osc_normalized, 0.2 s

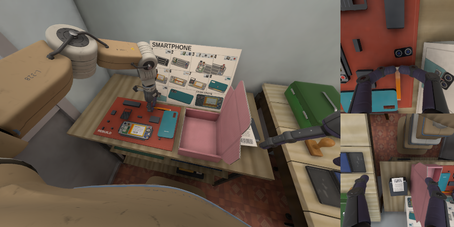R 254 -240 276, 0 0 -100, 0 100 0, 126, tips 0 -74 146, 0 74 147. L 487 217 13, 1 0 -100, 100 4 1, 4, tips 0 11 131, 0 -10 132. Base. Camera 94 18 543, 57 15 -80, 25 -97 0

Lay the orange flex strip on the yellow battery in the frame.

[0.000, 0.000, 0.000, 0.000, 0.000, 0.000, -1.00, 0.000, 0.000, 0.000, 0.000, 0.000, 0.000, 0.000, 0.000, 0.000, 0.000, 0.000, 0.000, 1.00, 0.000, -0.024, -0.009, 0.000, 0.040, -0.020, 0.000, 0.000, 0.000]
